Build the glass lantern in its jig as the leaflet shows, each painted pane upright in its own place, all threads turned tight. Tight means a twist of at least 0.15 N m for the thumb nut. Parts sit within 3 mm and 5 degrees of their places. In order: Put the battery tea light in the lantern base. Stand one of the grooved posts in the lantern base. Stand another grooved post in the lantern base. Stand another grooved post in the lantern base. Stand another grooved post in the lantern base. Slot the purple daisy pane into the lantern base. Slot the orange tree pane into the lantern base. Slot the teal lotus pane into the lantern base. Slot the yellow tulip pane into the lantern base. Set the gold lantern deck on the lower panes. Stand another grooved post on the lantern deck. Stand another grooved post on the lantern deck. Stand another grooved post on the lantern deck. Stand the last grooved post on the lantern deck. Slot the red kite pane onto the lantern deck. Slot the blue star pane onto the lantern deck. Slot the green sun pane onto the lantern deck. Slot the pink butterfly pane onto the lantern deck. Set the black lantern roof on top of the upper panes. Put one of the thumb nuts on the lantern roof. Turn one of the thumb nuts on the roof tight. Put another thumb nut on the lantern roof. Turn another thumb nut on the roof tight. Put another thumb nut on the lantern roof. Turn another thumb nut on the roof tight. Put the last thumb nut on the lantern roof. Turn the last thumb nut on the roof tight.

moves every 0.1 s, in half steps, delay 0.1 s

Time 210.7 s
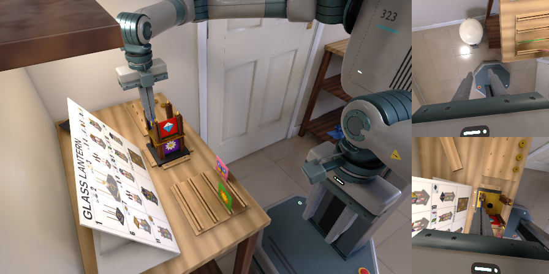C541 R457617405500600500586500551002e494553481 L556615312500600500450500586046e589543235

hold
hold
hold
R502498500
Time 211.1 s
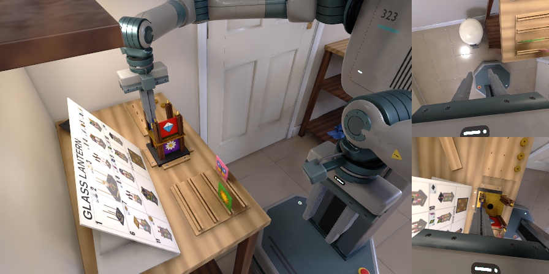C541 R457618405500600500586500551002e494553482 L556615312500600500450500586046e589543235

hold
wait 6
R502498500500500500520
hold
hold
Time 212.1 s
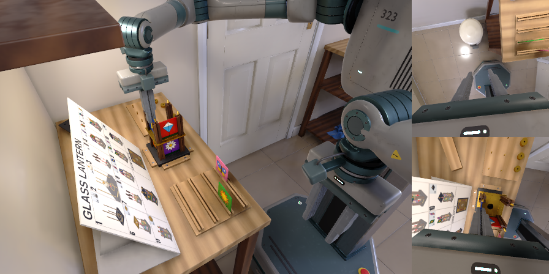C541 R457618405500600500586500551022e494553482 L556615312500600500450500586046e589543235

hold
hold
hold
R504474498
R504452498500498502500
